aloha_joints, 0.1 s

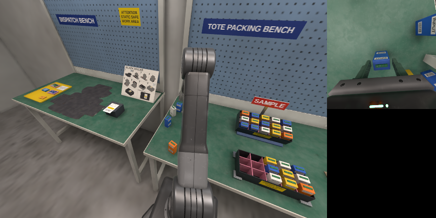R joints -17 48 84 0 48 41, 577 93 75, 0 0 -100, 40 91 0, 62. Torso joints 475. Base. Camera -88 33 727, 72 29 -64, 38 -93 0
[-0.303, 0.840, 1.470, -0.002, 0.830, 0.721, 0.56, 0.475, 0.000, 0.000, 0.000]

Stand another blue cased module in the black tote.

[-0.303, 0.840, 1.469, -0.003, 0.832, 0.721, 0.31, 0.475, 0.000, 0.000, 0.000]
